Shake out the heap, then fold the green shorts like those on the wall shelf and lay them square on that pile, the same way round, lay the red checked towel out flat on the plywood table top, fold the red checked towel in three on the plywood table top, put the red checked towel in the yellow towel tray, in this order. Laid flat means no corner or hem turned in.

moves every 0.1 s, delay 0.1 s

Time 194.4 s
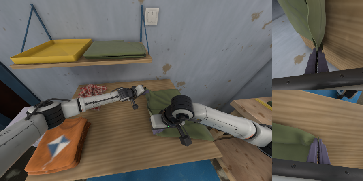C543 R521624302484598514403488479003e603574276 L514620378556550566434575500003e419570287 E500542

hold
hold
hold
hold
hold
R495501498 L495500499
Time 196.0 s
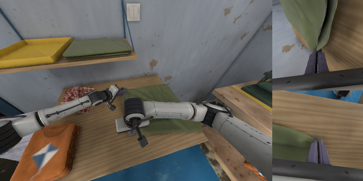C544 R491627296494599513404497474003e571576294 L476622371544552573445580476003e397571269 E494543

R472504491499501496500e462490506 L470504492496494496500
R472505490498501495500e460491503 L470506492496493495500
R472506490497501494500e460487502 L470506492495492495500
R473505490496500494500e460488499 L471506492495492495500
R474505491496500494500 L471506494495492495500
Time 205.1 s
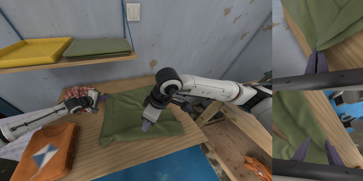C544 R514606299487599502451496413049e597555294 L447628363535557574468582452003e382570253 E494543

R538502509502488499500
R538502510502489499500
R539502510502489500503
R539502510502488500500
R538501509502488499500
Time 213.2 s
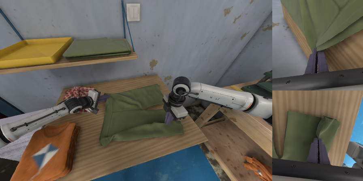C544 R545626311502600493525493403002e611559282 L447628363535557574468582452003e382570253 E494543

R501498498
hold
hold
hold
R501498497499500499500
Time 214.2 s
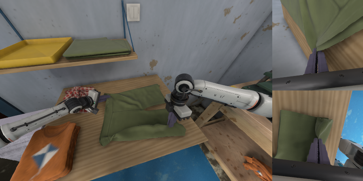C544 R546621305503599486525486404002e612557282 L447628364535557574468582452003e382570253 E494543

R504490480492499498500
R504493479492499498500
R505498478492500498500
R505502478492500498500
R505505477491500497500
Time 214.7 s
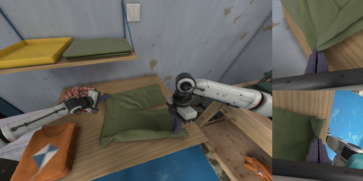C544 R548617294507596473525472407002e612556282 L447628363535557574468582452003e382570253 E494543

R504508477491500497500
R504510479492500498500
R504511480493500499500
R504513482494500499500
R503514483494500498500
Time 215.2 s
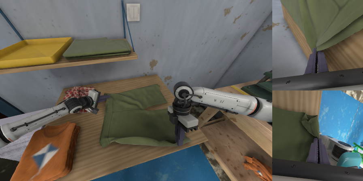C544 R551622282511590458523457413003e613560281 L447628363535557574468582452003e382570253 E494543

R502513486495500498500
R502512489496500499500
R502510491497500500500
R501507493498500500500
R501503497
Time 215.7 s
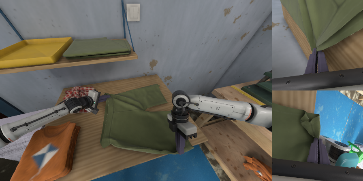C544 R552629275512587452522450416003e613563279 L447628363535557574468582452003e382570253 E494543

hold
hold
R500500500
hold
hold
hold
R500500499500500500517
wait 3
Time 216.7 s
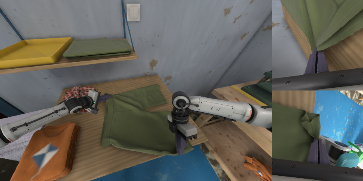C544 R552629275512587452522450416007e613564279 L447628363535557574468582452003e382570253 E494543

hold
hold
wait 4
R502499496499500499500
R504497491498500499504
R505492488497500499500
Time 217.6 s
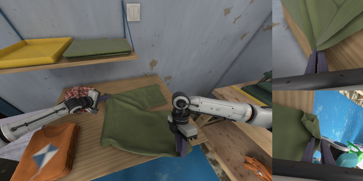C544 R553629273513586451522449417020e613564279 L447628363535557574468582452003e382570253 E494543

R506487489498501499510
R508481496501501500500
R509478503503500501509
R509479514506502501500
R509481523509505501503
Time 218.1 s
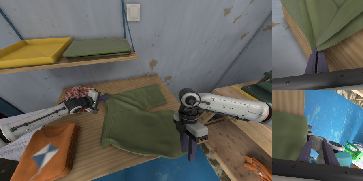C544 R557620272513587452521451416032e617560276 L447628364535557574468582452003e382570253 E494543

R509485531510507500500e509484495
R509488535510507500500e508485496
R509489538511507501500
R509489538511507501505
R509489538511507500500
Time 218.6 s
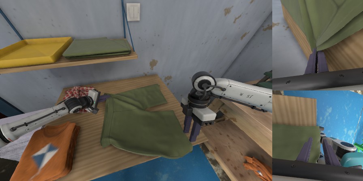C544 R562612290506595469510469406040e622551273 L447628363535557574468582452003e382570253 E494543

R509490538511507500500
R509489539512507501500
R509489538512507501504
R509490538511507500500
R508491538511507501500
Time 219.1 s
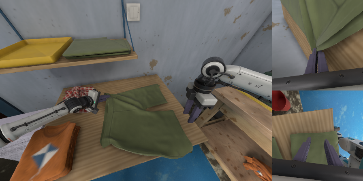C544 R566606311501599489497489401044e623548271 L447627364535557574468582452003e382570253 E494543

R504494536511508502500
R501497534509509503503
R498501533508510505500
R496503532508510506500
R495504531508510506500
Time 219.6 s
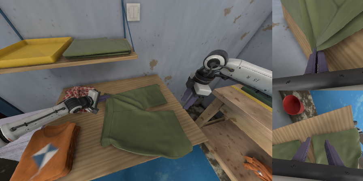C544 R567604330495600506480505402047e623548273 L447628363535557574468582452003e382570253 E494543

R494504531508510505503
R494505531508510506500
R494505531508510506500
R495505531508510506500
R495504531508511506500e497502503
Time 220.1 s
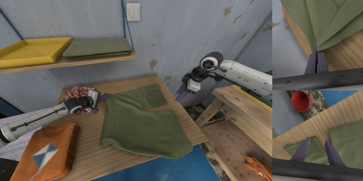C544 R564607347486597522461515409050e621551275 L447628363535557574468582452003e382570253 E494543

R495504531508511506500
R494504531508510506504
R495505531508510506500
R496503532508510506505
R496503530508510506500
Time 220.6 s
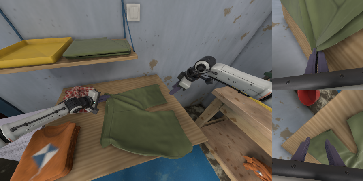C544 R561609363482591536444521420050e617554278 L447628363535557574468582452003e382570253 E494543

R495504529508510505500
R496503526508509505500
R497502522506508505500
R498502517504506503500
R498501513503504502500
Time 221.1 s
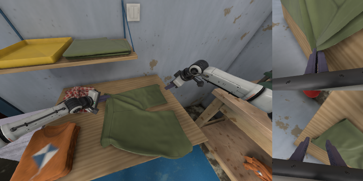C544 R559611378481584551428523435055e613558280 L447628363535557574468582452003e382570253 E494543

R499501506
R500500502501500500500
hold
hold
R498502502500501501500
R496503506500503501503
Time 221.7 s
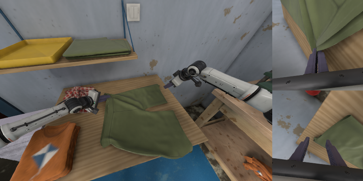C544 R558612381481582554426524437055e612559282 L447628363535557574468582452003e382570253 E494543

R494505509500506503500
R493507512500508504505
R492508514500510505500
R491509516500511506505
R490510517500511506500
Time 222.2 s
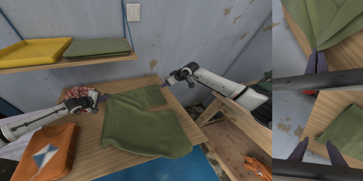C544 R555615386482581556418519446060e607561285 L447628364535557574468582452003e382570253 E494543

R489510518500512506500
R489510518500512506500
R490510518500511506504
R490511517500511506500
R491512517500512506500
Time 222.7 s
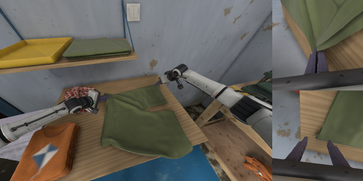C544 R549621397485580558406507467065e596565291 L447628363535557574468582452003e382570253 E494543

R492513515501510505500
R494514513501507503500
R496515511
R497514508
R498512505500500500500
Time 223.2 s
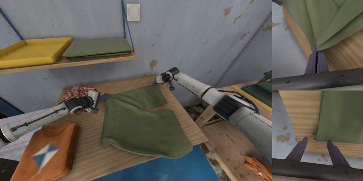C544 R545629404488579560402500480065e585568295 L447628363535557574468582452003e382570253 E494543

R499509504
R499505502
hold
R501502500
hold
hold
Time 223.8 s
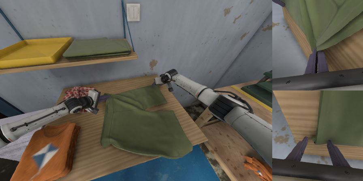C543 R544632405488579560402500480065e581568296 L447628364535557574468582452003e382570253 E494543

R500503500
R500504500500500500490
hold
hold
R501504500
hold
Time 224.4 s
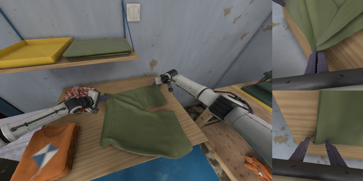C543 R544632406487578561402499480055e581569296 L447628364535557574468582452003e382570253 E494543

hold
R502504500499500499490
hold
R503504500500501499497
hold
hold
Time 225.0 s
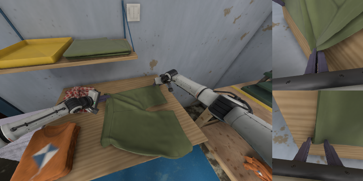C543 R544632406487578561402499480043e581569296 L447628364535557574468582452003e382571253 E494543

hold
R503504500499500499490
hold
hold
hold
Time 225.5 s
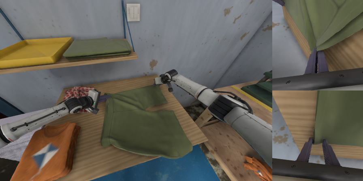C543 R544632406486578561402499479033e581569296 L447628364535557574468582452003e382570254 E494543

R504504500499501498490
hold
R503504499499500499497
hold
R503504499500500499490
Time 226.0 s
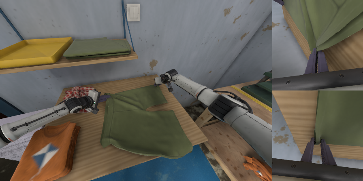C543 R544632406487579560402499480021e581569296 L447628364535557574468582452003e382570254 E494543

hold
hold
hold
R502504500499501499494
R502504500499501499494
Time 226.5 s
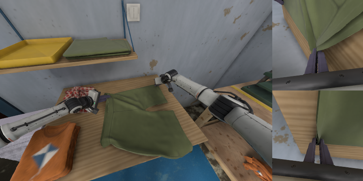C543 R544632406487578561402500479005e581569296 L447628364535557574468582452003e382570254 E494543

R503504499
hold
hold
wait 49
R504501496 L500499498500500501500
R504498492 L501498496501502502500
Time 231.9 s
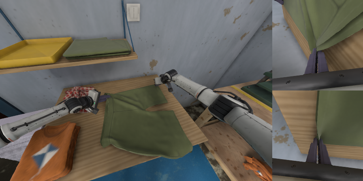C543 R544632406487578561402500480005e581569296 L447628364535557574468582452003e382570254 E494543

R505493487500500500500 L502496494502503503500
R506489484 L502495492503505505500
R506485481501500500500 L503494490503506506500
R505483479501500500500 L503493489504507506500
R506482477501500500500 L503493488504507506500
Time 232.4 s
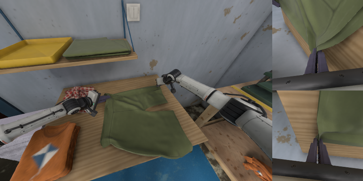C544 R546627398487578562402500480005e591569291 L448625360537557574459581458003e380569252 E494543

R506481477501500500500 L504493488504507507500
R506480477501500500500 L504493488504508507500
R506481476501500500500 L505493487504508507500
R505481476501500500500 L504492487504508507500
R505481476501500500500e521490487 L504492487504508506500
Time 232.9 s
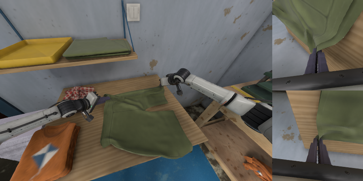C544 R549617386487576564402500480005e605567284 L450622353540556573443577471003e376565248 E494543

R505481476 L503491488503508506500
R505481476499500501500 L504491487503508507500
R505482475497500501500 L504490486503509507500
R505482475496499500500 L504490485502510507500
R504482475497499500500 L503489486502510508500
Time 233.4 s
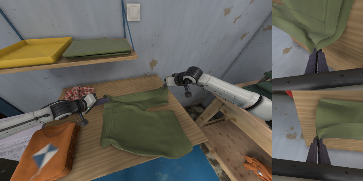C544 R552607372487576563402499480005e614562278 L452617346544557570430570486003e373559246 E494543

R504483475497500500500 L503489486502510508500
R504482475497500500500 L503488486502510507500
R504481475496500500500 L503488486502510507500
R504483475496500500500 L503489486502509507500
R504484475497499500500 L503489486503509508500
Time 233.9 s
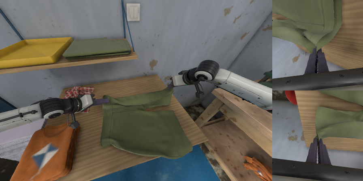C544 R554597359486580559402498480005e621557272 L454610338548561564420560503003e370550244 E494543

R504486475497499500500 L503491485503510508500
R505490475496500500500 L503493485502510507500
R504498474493499501500 L504497485502510507500
R503506472490498503500 L504501485503511507500
R503512471489498504500 L504504484504511506500
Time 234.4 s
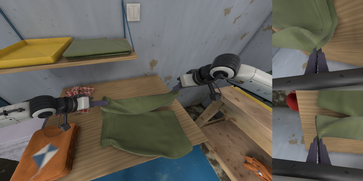C544 R556591346486583554402497479005e626552267 L456606331550564558415549519003e369545242 E494543

R503515471489498503500 L503506484504511506500
R504516471489498503500 L504507483504511507500
R504516471489498504500 L504507483504511507500
R503516471490498504500 L504507483504511506500
R503516471490498503500 L504507483504511506500
